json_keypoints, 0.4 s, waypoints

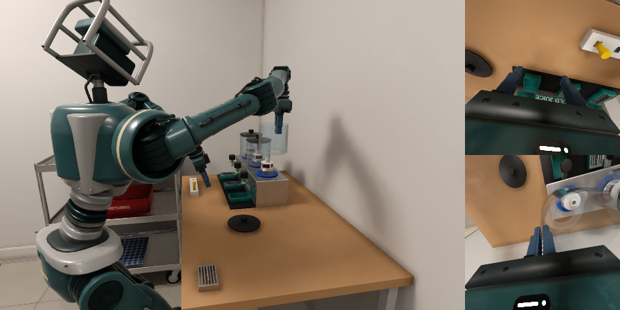R 588 -248 335, 0 0 -100, 63 77 0, 4. L 454 19 101, 26 -22 -94, 63 78 0, 76. Base. Camera -314 -783 504, 74 63 -25, 65 -76 0
{"right": {"points": [588.4, -247.6, 455.3, 580.5, -257.3, 335.4, 595.9, -238.5, 335.3]}, "left": {"points": [422.6, 44.9, 213.6, 484.1, 56.3, 100.5, 423.5, -18.3, 100.8]}, "base": [0.0, 0.0, 0.000]}

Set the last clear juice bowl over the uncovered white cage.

{"right": {"points": [608.0, -207.8, 439.3, 601.0, -215.2, 319.3, 615.1, -200.5, 319.3]}, "left": {"points": [422.5, 45.0, 213.6, 484.0, 56.3, 100.5, 423.5, -18.2, 100.9]}}
